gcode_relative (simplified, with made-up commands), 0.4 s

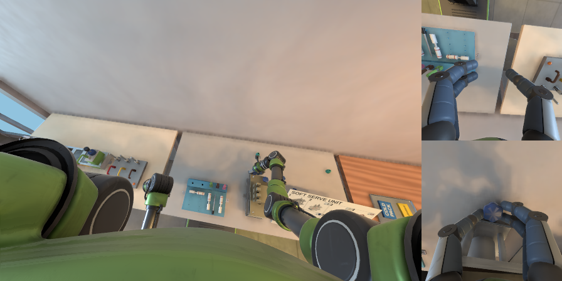R 462 -252 28, 0 0 -100, 34 -94 0, 25, tips 0 -21 145, 12 23 147, -12 21 146. L 199 295 238, 0 0 -100, 0 100 0, 48, tips 0 33 145, 12 -32 146, -12 -32 147. Base. Camera 98 11 1022, 50 8 -86, 16 -99 0

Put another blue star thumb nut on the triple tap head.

T1 G91 G1 X24.1 Y22.5 Z50.5 A-0.2 B-7.9 C17.5 S10.4
